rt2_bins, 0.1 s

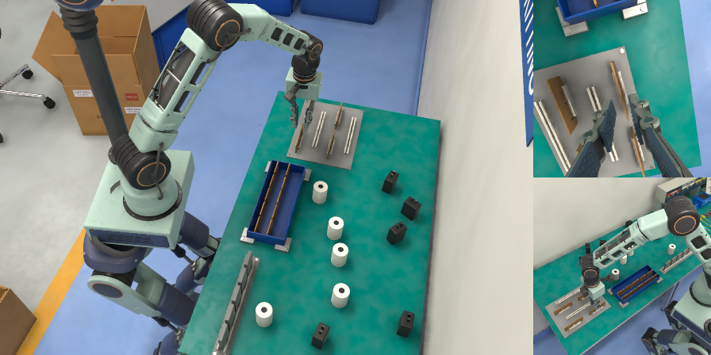R 389 365 884, 0 -1 -100, -99 16 0, 22. Base. Camera 405 -733 2000, -7 61 -79, 99 11 0

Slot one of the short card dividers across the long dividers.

0 128 128 128 128 129 128 214 128 128 128
